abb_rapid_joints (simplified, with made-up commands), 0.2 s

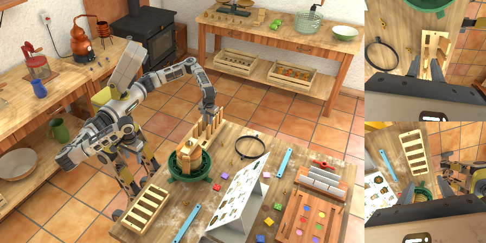R joints 126 66 -93 112 -63 112 141, 340 -292 351, 0 0 -100, -100 0 0, 58. L joints 110 50 -107 98 103 -87 -53, 461 245 212, 0 -1 -100, -99 15 0, 28. Torso joints 408. Base. Camera 1005 -924 1358, -39 63 -67, 86 50 -3
T_ROB_R: MoveAbsJ [126.5,66.3,-92.6,112.5,-63.2,112.1,141.3], v10, fine, tool0;
T_ROB_R: g_MoveTo 58.3;
T_ROB_L: MoveAbsJ [110.4,50.0,-106.6,97.6,103.0,-87.3,-53.1], v10, fine, tool0;
T_ROB_L: g_MoveTo 28.0;
Set_torso [408.1];
Set_base [0.0,0.0,0.0];

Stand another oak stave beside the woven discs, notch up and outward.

T_ROB_R: MoveAbsJ [126.4,66.4,-92.7,112.6,-63.4,112.0,141.2], v10, fine, tool0;
T_ROB_L: MoveAbsJ [108.6,54.6,-108.2,99.1,99.9,-85.6,-49.4], v200, fine, tool0;
Set_torso [409.2];
Set_base [-0.1,-0.1,0.0];
